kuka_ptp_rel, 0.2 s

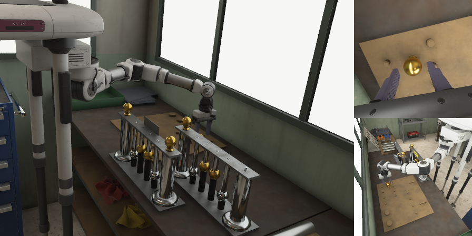R joints -31 92 99 80 87 81 46, 825 -90 890, -1 0 -100, -100 9 1, 56. Torso joints 682. Base. Camera -270 -1229 1563, 59 72 -36, 79 -60 9

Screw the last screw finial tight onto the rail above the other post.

PTP_REL {A1 0.14, A2 -1.27, A3 1.10, A4 -0.27, A5 1.05, A6 -1.32, A7 -0.05}
